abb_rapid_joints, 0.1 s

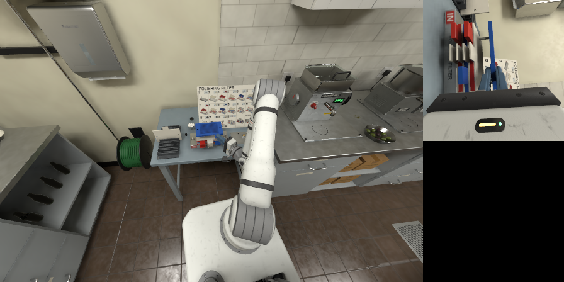R joints 27 59 134 -55 -97 80, 541 -41 970, 89 46 0, 0 0 100, 10. Torso joints 594. Base. Camera -1 132 1620, 62 -15 -77, -23 -97 0
MoveAbsJ [27.1,58.5,133.9,-55.4,-97.1,79.7], vmax, fine, tool0;
g_MoveTo 9.6;
Set_torso [593.7];
Set_base [0.0,0.0,0.0];

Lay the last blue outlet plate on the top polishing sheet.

MoveAbsJ [27.1,59.2,133.6,-55.4,-97.2,79.5], vmax, fine, tool0;
g_MoveTo 0.0;
Set_base [0.0,0.1,0.0];
